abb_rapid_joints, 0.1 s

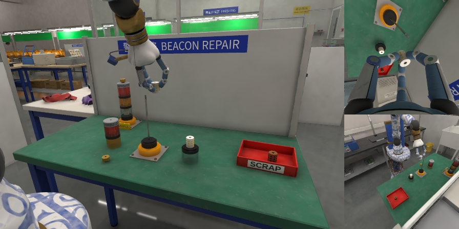R joints 39 6 44 107 -6 43 3, 544 25 259, 43 4 -90, 90 8 43, 20, tips 0 -14 146, 17 9 146, -18 10 146. Torso joints 478. Base. Camera 18 -374 389, 80 51 -33, 53 -85 -3
MoveAbsJ [38.9,6.0,44.3,107.3,-5.8,43.0,2.8], vmax, fine, tool0;
g_MoveTo 20.3;
Set_thumb [0.0,-14.3,145.9];
Set_index [17.0,9.4,146.0];
Set_middle [-17.9,10.4,146.2];
Set_torso [478.2];
Set_base [0.0,0.0,0.0];

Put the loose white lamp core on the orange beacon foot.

MoveAbsJ [35.0,6.8,45.6,105.0,-7.6,45.5,5.8], vmax, fine, tool0;
g_MoveTo 5.5;
Set_thumb [0.0,-7.3,142.6];
Set_index [5.5,4.8,141.0];
Set_middle [-5.2,4.9,140.3];
Set_base [-0.1,0.1,0.0];
